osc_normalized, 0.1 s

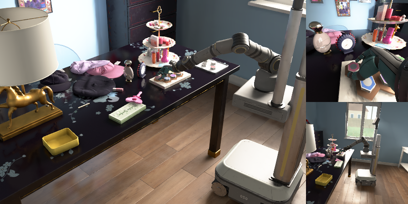R 608 284 36, 45 54 -71, 77 -63 0, 25, tips 13 14 104, 12 65 105, 5 37 63. Base. Camera -471 1816 988, 51 -69 -52, -81 -59 0

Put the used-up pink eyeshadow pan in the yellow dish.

[-0.004, 0.005, 0.001, 0.000, 0.000, 0.000, 0.50, -0.001, 0.032, 0.000, 0.001, -0.029, 0.000, 0.000, 0.000, 0.000, 0.000, 0.000, 0.000]
